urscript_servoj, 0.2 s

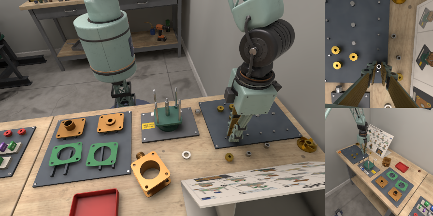R joints 57 57 90 0 34 -50, 497 -730 25, 0 0 -100, -13 -99 0, 14. Torso joints 243. Camera 234 -1087 563, 4 70 -71, 99 -12 -7
servoj([0.9995, 0.9927, 1.5626, -0.0075, 0.5851, -0.8652])
rq_move(234)
set_torso([0.243])

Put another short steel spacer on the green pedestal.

servoj([1.0010, 0.9600, 1.5675, -0.0072, 0.6131, -0.8671])
rq_move(244)
